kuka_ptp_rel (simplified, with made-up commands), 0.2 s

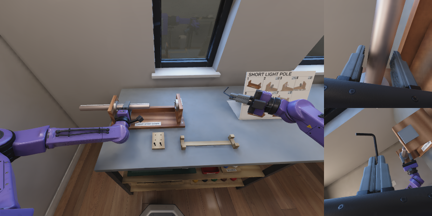R joints 130 92 50 105 -4 -46 -136, 548 -324 262, 60 78 -15, -37 10 -92, 3. L joints 96 51 59 118 -31 80 0, 619 196 125, 98 4 -17, -17 -1 -99, 46. Torso joints 684. Base. Head 0 45. Camera 132 0 603, 71 0 -71, 0 -100 0

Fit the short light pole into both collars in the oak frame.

R: PTP_REL {A1 -0.01, A2 -0.04, A3 -0.02, A4 -0.04, A5 0.06, A6 0.00, A7 -0.04}
R: GRIP(0.2)
L: PTP_REL {A1 -0.05, A2 -0.13, A3 0.03, A4 -0.18, A5 0.05, A6 0.00, A7 0.06}
L: GRIP(6.3)
